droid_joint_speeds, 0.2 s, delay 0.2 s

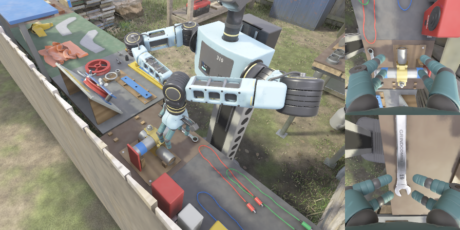R joints 83 29 -102 128 75 -82 90, 296 -46 29, 0 0 -100, 98 17 0, 34, tips 19 -25 109, 19 25 109, -19 25 110, -19 -25 109. L joints 135 42 -125 110 -60 79 64, 435 174 216, 0 0 -100, 98 18 0, 70, tips 18 43 131, 19 -43 132, -19 -43 131, -19 43 132. Torso joints 692. Base. Camera 714 557 809, -40 -57 -72, -83 55 2

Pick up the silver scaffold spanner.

[-0.12, -0.24, -0.03, -0.20, -0.10, 0.02, 0.08, 0.70, 0.000, 0.000, 0.000, 0.000, 0.000, 0.000, 0.000, 0.000, 0.000, 0.000, 0.000, 0.000, 0.00, 0.00, 0.00, 0.00, 0.00, 0.00, 0.00, 0.37, 0.000, 0.000, 0.000, 0.000, 0.000, 0.000, 0.000, 0.000, 0.000, 0.000, 0.000, 0.000, 0.001, 0.000, 0.000, 0.00]
